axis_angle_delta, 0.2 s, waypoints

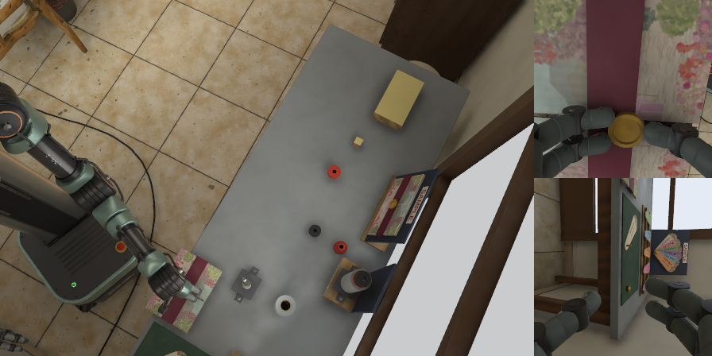R 365 -151 866, 81 47 -35, 30 18 94, 40, tips 0 -29 146, 12 28 147, -12 28 147. L 524 260 779, 0 0 -100, -93 -36 0, 24, tips 0 25 130, 12 -15 131, -12 -17 131. Base. Camera 740 392 2189, -21 19 -96, 65 76 1

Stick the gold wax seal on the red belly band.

right position: 0.0 0.0 0.0; rotation: 0.10 -1.00 0.01 0.1; gripper: 4.0; thumb: 0.0 0.0 0.0; index: 0.0 0.0 0.0; middle: 0.0 0.0 0.0
left position: -0.1 0.0 -0.2; gripper: 0.9; thumb: 0.0 -0.5 -0.2; index: 0.0 0.5 -0.3; middle: 0.0 0.4 -0.1
